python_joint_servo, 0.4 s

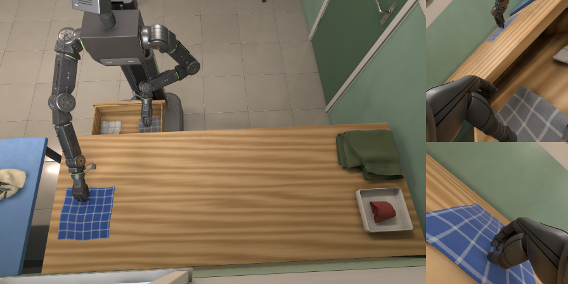R joints 77 12 -145 32 163 10 -17, 756 -207 796, 38 8 -92, 92 0 38, 10, tips 13 29 104, 18 52 106, 4 52 105, -10 52 102, -23 54 92. L joints -13 30 -53 130 -30 -71 57, 299 72 761, 14 -1 -99, -98 11 -14, 75, tips 12 5 105, 18 -83 106, 4 -83 105, -11 -83 102, -23 -82 89. Torso joints 724. Base. Camera 1063 431 2217, -38 2 -92, 5 100 0
right.servo_j([1.335, 0.205, -2.533, 0.565, 2.847, 0.171, -0.300])
right.gripper.move(0.010)
right.move_thumb(0.013, 0.029, 0.104)
right.move_index(0.018, 0.052, 0.106)
right.move_middle(0.004, 0.052, 0.105)
right.move_ring(-0.010, 0.052, 0.102)
right.move_little(-0.023, 0.054, 0.092)
left.servo_j([-0.224, 0.530, -0.919, 2.273, -0.519, -1.243, 0.989])
left.gripper.move(0.075)
left.move_thumb(0.012, 0.005, 0.105)
left.move_index(0.018, -0.083, 0.106)
left.move_middle(0.004, -0.083, 0.105)
left.move_ring(-0.011, -0.083, 0.102)
left.move_little(-0.023, -0.082, 0.089)
torso.move(0.724)
base.move(0.000, 0.000, 0.000)

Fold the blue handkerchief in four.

right.servo_j([1.377, 0.213, -2.574, 0.552, 2.882, -0.077, -0.227])
right.gripper.move(0.023)
right.move_thumb(0.012, 0.016, 0.106)
right.move_middle(0.004, 0.053, 0.106)
right.move_ring(-0.010, 0.053, 0.102)
right.move_little(-0.023, 0.055, 0.092)
left.servo_j([-0.223, 0.530, -0.918, 2.273, -0.517, -1.244, 0.988])
left.gripper.move(0.074)
left.move_little(-0.023, -0.084, 0.089)
